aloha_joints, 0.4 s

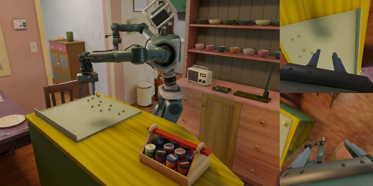R joints 138 62 -122 110 -67 94 -138, 400 -310 301, 0 0 -100, 0 -100 0, 110. L joints 110 62 -115 84 100 -84 132, 492 415 185, 0 -1 -100, 92 39 0, 40. Torso joints 475. Base. Camera 193 1613 624, 0 -94 -34, -100 0 -1
[1.927, 1.091, -2.005, 1.468, 1.750, -1.472, 2.303, 0.36, 2.404, 1.089, -2.133, 1.912, -1.169, 1.640, -2.410, 1.00, 0.475, 0.000, 0.000, 0.000]

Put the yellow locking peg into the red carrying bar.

[1.928, 1.095, -2.004, 1.471, 1.749, -1.470, 2.301, 0.36, 2.406, 1.088, -2.132, 1.915, -1.169, 1.641, -2.406, 1.00, 0.475, 0.015, -0.016, -0.020]
